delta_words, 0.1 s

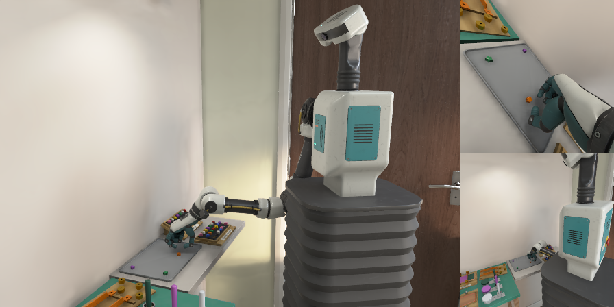R -188 602 1228, -4 100 -1, -100 -4 -7, 12, tips 18 28 107, 17 66 108, 6 43 74, -10 40 66, -21 39 59. Base. Camera 1445, 0 19 98, 100 0 0

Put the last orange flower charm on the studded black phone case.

R left 7 down 7 near 11 ccw 6 open 1t500499500i500500500m500500500r500500500l500500500
